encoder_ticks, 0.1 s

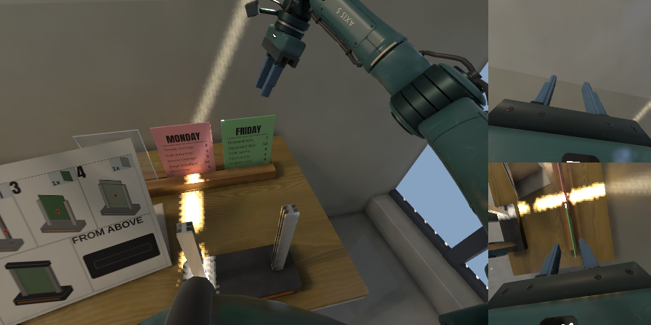R joints 90 24 -58 54 -90 104 -59, 596 -157 300, 1 37 -93, 100 3 2, 36. L joints 70 106 -61 126 -29 -27 -57, 468 443 489, 94 2 35, 2 -100 0, 50. Torso joints 334. Base. Head -11 43. Camera 111 -16 517, 72 -14 -68, -19 -98 0
3074,2317,1388,2664,1024,3235,1378,36,2840,3258,1352,3483,1723,1737,1404,50,334,0,0,2048,1922,2533

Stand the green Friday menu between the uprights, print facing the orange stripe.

3063,2305,1374,2665,1010,3223,1390,36,2841,3258,1351,3483,1721,1738,1406,50,334,0,0,2048,1922,2533
